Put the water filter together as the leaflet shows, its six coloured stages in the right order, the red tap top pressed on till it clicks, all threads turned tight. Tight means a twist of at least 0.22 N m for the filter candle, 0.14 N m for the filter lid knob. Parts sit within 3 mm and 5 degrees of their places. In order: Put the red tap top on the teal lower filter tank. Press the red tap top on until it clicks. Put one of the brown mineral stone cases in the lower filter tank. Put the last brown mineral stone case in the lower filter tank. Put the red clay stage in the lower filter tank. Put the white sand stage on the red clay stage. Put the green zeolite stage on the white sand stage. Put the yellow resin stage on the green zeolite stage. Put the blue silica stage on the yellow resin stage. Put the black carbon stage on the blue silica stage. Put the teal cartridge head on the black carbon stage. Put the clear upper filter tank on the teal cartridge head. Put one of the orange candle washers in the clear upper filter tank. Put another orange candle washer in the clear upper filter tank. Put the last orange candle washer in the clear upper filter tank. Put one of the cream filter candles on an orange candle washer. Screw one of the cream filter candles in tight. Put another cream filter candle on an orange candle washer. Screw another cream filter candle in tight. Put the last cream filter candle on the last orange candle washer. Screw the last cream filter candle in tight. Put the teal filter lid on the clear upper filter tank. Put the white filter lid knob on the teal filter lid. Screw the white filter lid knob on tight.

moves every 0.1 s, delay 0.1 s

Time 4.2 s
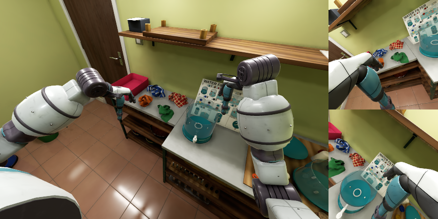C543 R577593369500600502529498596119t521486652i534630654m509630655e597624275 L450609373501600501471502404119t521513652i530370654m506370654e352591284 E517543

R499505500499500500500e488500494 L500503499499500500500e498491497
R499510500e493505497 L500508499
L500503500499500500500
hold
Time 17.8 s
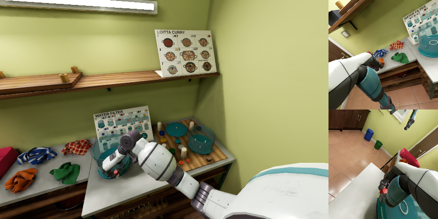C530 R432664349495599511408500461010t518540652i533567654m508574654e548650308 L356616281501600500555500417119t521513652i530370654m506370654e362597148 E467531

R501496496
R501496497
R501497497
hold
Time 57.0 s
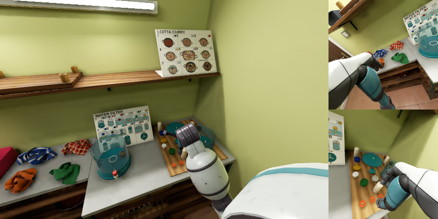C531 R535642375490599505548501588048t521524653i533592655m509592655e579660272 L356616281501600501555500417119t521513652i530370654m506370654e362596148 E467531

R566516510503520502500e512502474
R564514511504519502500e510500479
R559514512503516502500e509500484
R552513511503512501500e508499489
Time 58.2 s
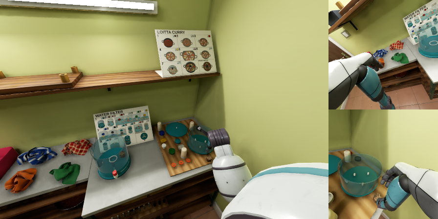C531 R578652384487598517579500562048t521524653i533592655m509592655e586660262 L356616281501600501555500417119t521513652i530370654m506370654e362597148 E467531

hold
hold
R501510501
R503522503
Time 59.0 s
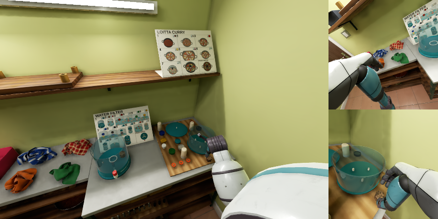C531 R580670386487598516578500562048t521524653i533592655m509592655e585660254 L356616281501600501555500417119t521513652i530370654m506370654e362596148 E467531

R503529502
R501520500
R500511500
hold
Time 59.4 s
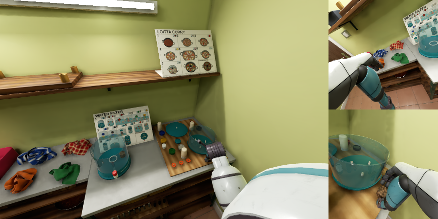C531 R581679386487598516579500562048t521524653i533592655m509592655e584661251 L356616281500600501555500417119t521513652i530370654m506370654e362596148 E467531

hold
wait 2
Rt500504500i500496500m500496500
R500500500500499500500t500505500i500495500m500495500
Rt500505500i500495500m500495500
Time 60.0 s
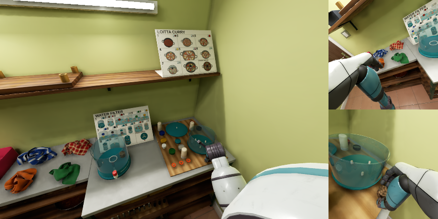C531 R581679386487598516578500562042t522527653i533589655m509589655e584661251 L356616281501600501555500417119t521513652i530370654m506370654e362596148 E467531

R500500500500500500500t500504500i500495500m500495500
Rt500504500i500495500m500495500
Rt500504500i500495500m500495500
Rt500504500i500495500m500495500
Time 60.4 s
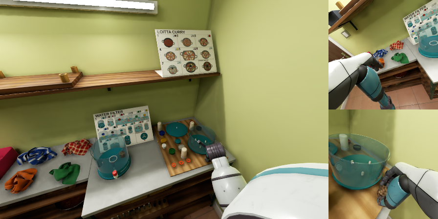C531 R581679386487598517578500562032t522531653i533583655m509584655e584661251 L356616281500600501555500417119t521513652i530370654m506370654e362596148 E467531

Rt500499500i500498500m500500499
Rt500505499i500498499m500498499
R500499500t500510498i500497499m500496498
R500493500t501514497i499495498m499494498
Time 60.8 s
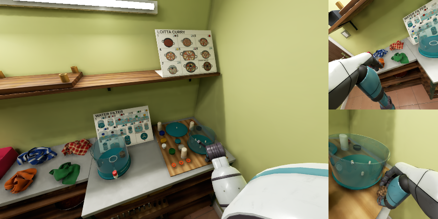C531 R581679386487598516578500562031t522531653i534582655m509583654e584661251 L356616281501600501555500417119t521513652i530370654m506370654e362596148 E467531

R500485500t501510498i499496499m499495499
R500474500t501510498i499495499m499494499
R500463500e505497515
R497454500t501511498m500494498e506496521
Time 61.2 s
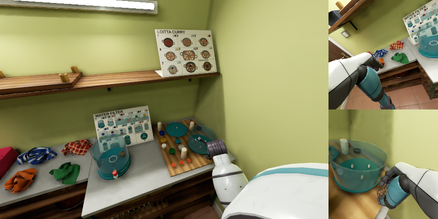C531 R581668386487598517578500562030t522532653i533582655m508583655e585660255 L356616281500600501555500417119t521513652i530370654m506370654e362596148 E467531

R493451500t501512498i500494499e505497526
R484454499500498500500e501498528
R472458498499496500500t501512497m500494498e497498529
R459462498499494500500e491498530
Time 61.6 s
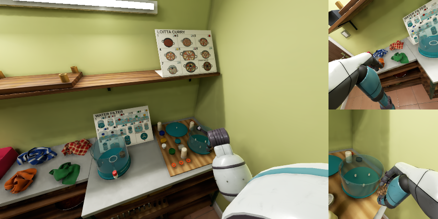C531 R574648386487598517577499564029t522532654i534581655m509583655e585659266 L356616280500600500555500417119t521513652i530370654m506370654e362596148 E467531

R448468497499492500500e486498529
R442477496499491500500e483500525
R439482496500490500500e481500523
R437488496500488500500e479501520
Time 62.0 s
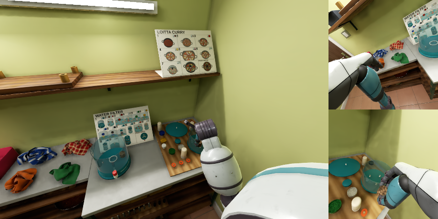C531 R550637384486598515568499574029t522532653i534581655m509583655e578659277 L356616281500600500555500417119t521513652i530370654m506370654e362597148 E467531

R436491496499487501500e477500519
R436493496499486501500e476500518
R435494496500486501500e475499516
R435497495499486501500e474500515
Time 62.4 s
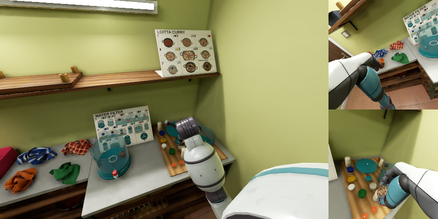C531 R522634382483598511552499585029t522532653i534581655m509583655e568659285 L356616281500600500555500417119t521513652i530370654m506370654e362596148 E467531

R435496496499485501500e472499515
R436497496500484501500e472498514
R435495496500485501500e471497515
R435496496500485501500e469496515
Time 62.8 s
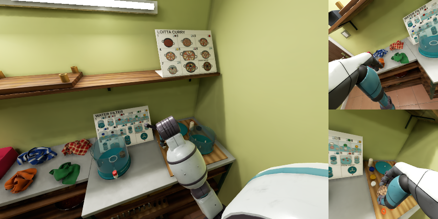C531 R494632379482598507532499595029t522532653i534581655m509583655e556657292 L356616281500600500555500417119t521513652i530370654m506370654e362596148 E467531

R435495496500485502500e468495514
R435497496499485501500e476492520
R435496496500485501500e482487527
R436495496500485501500e479487524
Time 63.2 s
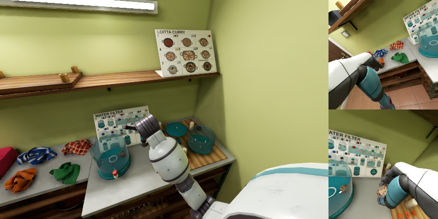C530 R466630377481598503510499599029t522532653i534581655m509583655e545653301 L356616281500600500555500417119t521513652i530370654m506370654e362596148 E467531

R436495496500485502500e481484528
R435496496500486502500e477483526
R435499496499487501500e476482525
R434500495499487501500e476480525
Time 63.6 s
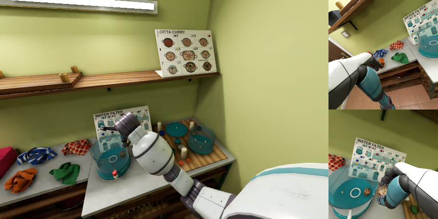C531 R438628375481598498489500599029t522532653i534581655m509583655e535646313 L356616281500600500555500417119t521513652i530370654m506370654e362596148 E467531

R435502496500488502500e481476528
R437510495500490502500e482478525
R441515496500491502500e482480521
R452521496499493502500e486486513
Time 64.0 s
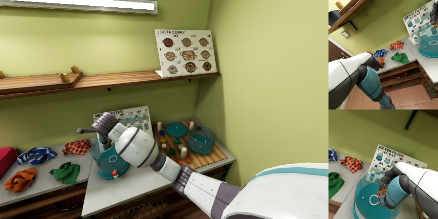C531 R411632372482598495474500597029t522532653i534581655m509583655e526636324 L356616281500600500555500417119t521513652i530370654m506370654e362596148 E467531

R466523498500495502500e495489511
R481524499e502495505
R492521500500499502500e503502499
R497513500
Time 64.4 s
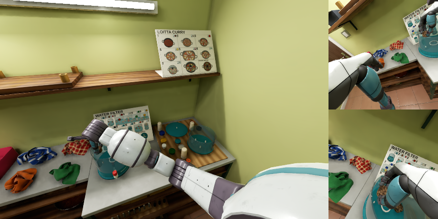C531 R401641372481598494469500595029t522532653i534581655m509583655e524633327 L356616281500600500555500417119t521513652i530370654m506370654e362596148 E467531

hold
hold
hold
hold
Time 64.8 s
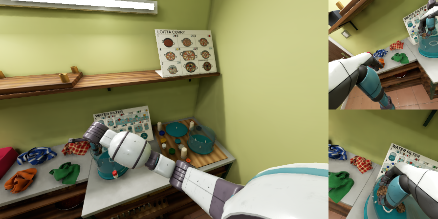C531 R401643372480598494469500595029t522532653i534581655m509583655e525634326 L356616281500600501555500417119t521513652i530370654m506370654e362596148 E467531

hold
hold
R500513499
R500527499
R500538498
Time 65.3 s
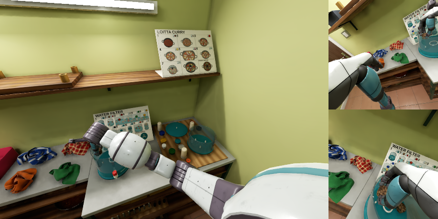C531 R401647372480598494469500595029t522532653i534581655m509583655e526636324 L356616281500600501555500417119t521513652i530370654m506370654e362597148 E467531

R500539499501499500500
R500533499e508508493
R500524499e506505495
R500515500i498494498m500494498e504503496
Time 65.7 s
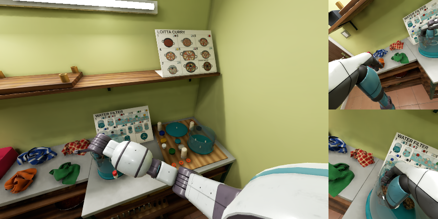C531 R401662371481598494468499595029t522532653i534581655m509583655e529639321 L356616281501600500555500417119t521513652i530370654m506370654e362596148 E467531

R500511500e503502497
R501510500
R500508500
R500505500
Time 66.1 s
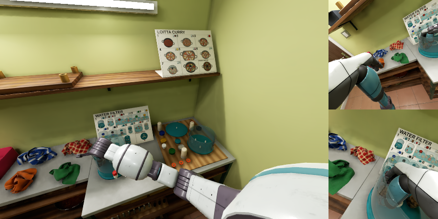C531 R401667371481598494468499595029t522532653i533581654m509583655e529640320 L356616281501600501555500417119t521513652i530370654m506370654e362596148 E467531

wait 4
Rt500506499i500497499m500497499
Rt500501500i500500501m500499500
Rt500499500i500501500m500501500
hold
Rt500499500i500501500m500501500
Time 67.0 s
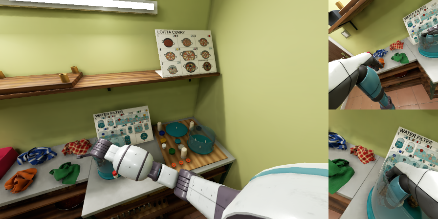C530 R400667371481598494468499595032t522530653i533582655m509583655e529640320 L356616281501600500555500417119t521513652i530370654m506370654e362596148 E467531

Rt500499500i500502500m500502500
R500497500t500495500i500506500m500506500
R500492499t500492500i500509500m500509500
R500483499t500490500i500511500m500510500
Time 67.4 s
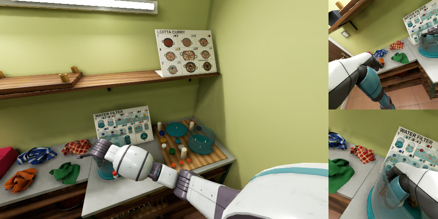C531 R401667371481598494468499595039t522527653i533586655m509588655e529640320 L356616281501600501555500417119t521513652i530370654m506370654e362596148 E467531

R500475500t500491500i500510500m500509500
R500463500t500495500
R501454500e493487514
R505452504500501500500e495486516
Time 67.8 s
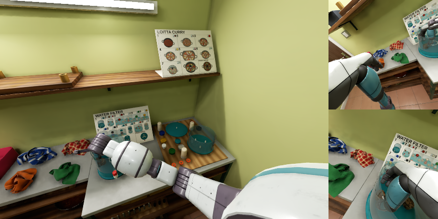C531 R401654371480598495468499595059t521518653i533598655m509598655e527637324 L356616281501600501555500417119t521513652i530370654m506370654e362596148 E467531

R512456509500502500500e499487515
R522464515499504500500e507490513
R531470522499505500500e515492513
R542479529499507500500e524495511
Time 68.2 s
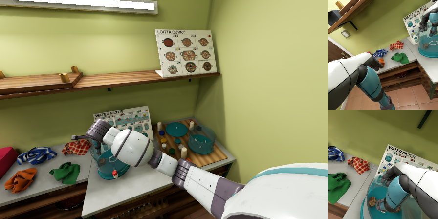C530 R408636376479598495473499596060t522518653i533598655m509598655e530632330 L356616281501600501555500417119t521513652i530370654m506370654e362596148 E467531

R550487534500509501500e532497509
R553494537500511501500e535498507
R554500537500512500500e535500504
R553505536500512500500e534501501
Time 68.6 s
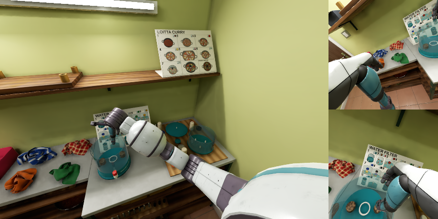C531 R429631391477597498487499599060t522518653i533598655m509598655e545632333 L356616281501600501555500417119t521513652i530370654m506370654e362596148 E467531

R552506536500513501500e533500500
R553509536500514501500e532500498
R553510536500514500500e529500498
R553510536500514500500e527500498
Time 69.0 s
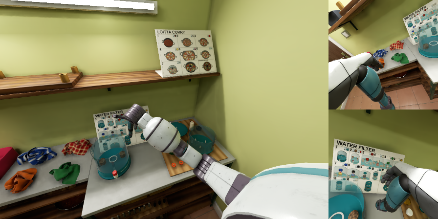C531 R453634408476597502507499600060t522518653i533598655m509598655e559632332 L356616281501600501555500417119t521513652i530370654m506370654e362596148 E467531

R553509537501515501500e525499498
R553509536501516501500e523498498
R553508536501516500500e521496499
R553510536501515500500e519496499
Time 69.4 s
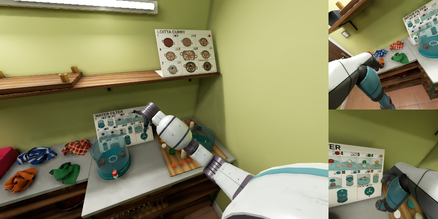C531 R476638424475597508529500596060t522518653i533598655m509598655e569631331 L356616281500600501555500417119t521513652i530370654m506370654e362596148 E467531

R552509536501515501500e517496499
R552509536501515501500e514496500
R553509536501515500500e512495502
R553509536501515500500e510494503
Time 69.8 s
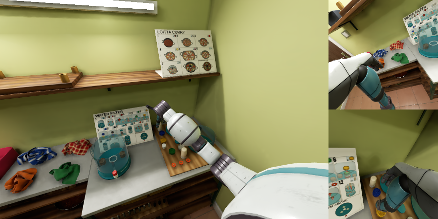C531 R499642440476596514550500587060t522518653i533598655m509598655e576629331 L356616281501600501555500417119t521513652i530370654m506370654e362596148 E467531

R553508536501515500500e508493505
R552508536501515500500e507491506
R552510536502514500500e505491507
R552509537502513500500e503490508
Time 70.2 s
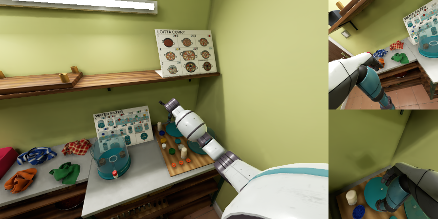C531 R522646456479596519568500573060t522518653i533598655m509598655e579625334 L356616281501600501555500417119t521513652i530370654m506370654e362596148 E467531

R552511537501513500500e501488510
R551513536501513500500e499487512
R551516536502512500500e497487512
R549521535502510500500e495486513
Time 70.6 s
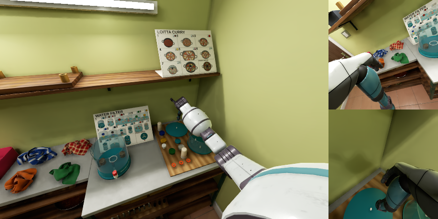C531 R545651473482595524581500559060t522518653i533598655m509598655e579619339 L356616281500600501555500417119t521513652i530370654m506370654e362596148 E467531

R546524533502509500500
R538530527501507499500
R528533520501505499500
R515529512
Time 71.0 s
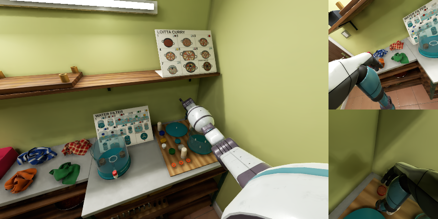C531 R564663486485595526587501549060t522518653i533598655m509598655e574613345 L356616281500600501555500417119t521513652i530370654m506370654e362596148 E467531

R506522505
R500512501
R499504500
hold
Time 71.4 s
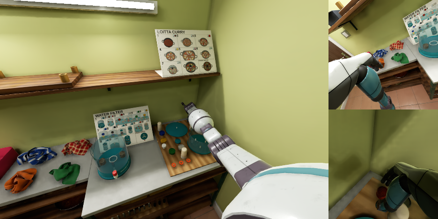C531 R567670488485595527588500548060t522518653i533598655m509598655e572613346 L356616281500600501555500417119t521513652i530370654m506370654e362596148 E467531

hold
hold
hold
R505505502
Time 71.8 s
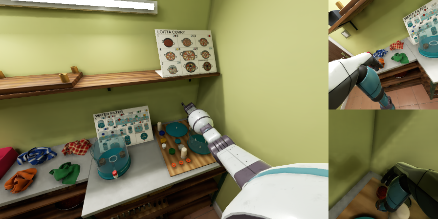C531 R567671488485595528588499548060t522518653i533598655m509598655e572613346 L356616281500600501555500417119t521513652i530370654m506370654e362596148 E467531

R509510504
R509514504
R505516503
R503516501
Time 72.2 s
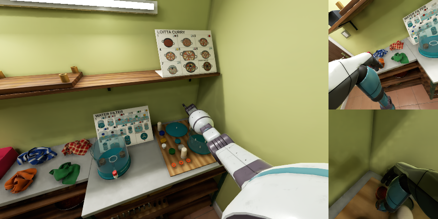C531 R570676490485595527588500548060t522518653i533598655m509598655e570611347 L356616281500600501555500417119t521513652i530370654m506370654e362596148 E467531

R501513500
R500507500
hold
hold
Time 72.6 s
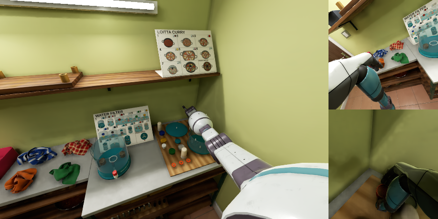C530 R571680490486595528588499548060t522518653i533598655m509598655e569611348 L356616281501600501555500417119t521513652i530370654m506370654e362596148 E467531

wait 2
Rt500506500i500496500m500496500
Rt500507500i500495500m500495500
Ri500495500
Rt500505500i500495500m500495500
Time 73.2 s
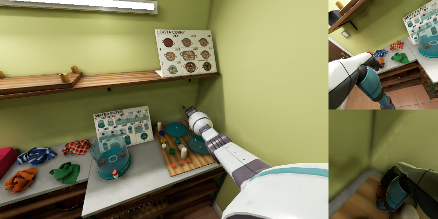C530 R571680490486595528588499548051t522523653i533594655m509596654e569611348 L356616281501600501555500417119t521513652i530370654m506370654e362596148 E467531

Rt500504500i500495500m500495500
Rt500504500i500495500m500495500
Rt500499500i500500499m500495500
Rt500501500i500499500m499500500
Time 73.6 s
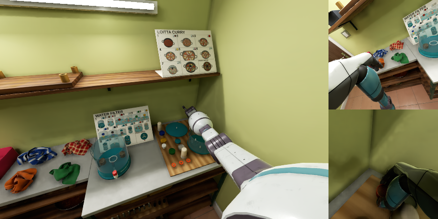C530 R571680490486595528588499548045t522525654i534590655m510591654e569611348 L356616281501600501555500417119t521513652i530370654m506370654e362596148 E467531

Rt500505499i500497500m499499500
R499500500t500510498i500495499m499498499
R500495500t501512498i499494499m500496499
R500486500i499494499m500495499
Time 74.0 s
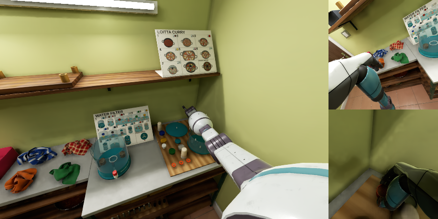C531 R571679490486595527588499548043t521527653i534590655m509591654e569612347 L356616281501600500555500417119t521513652i530370654m506370654e362596148 E467531

R499472499i499493499
R496462497
R489457491500498500500e518503493
R479457485500496500500e520506490
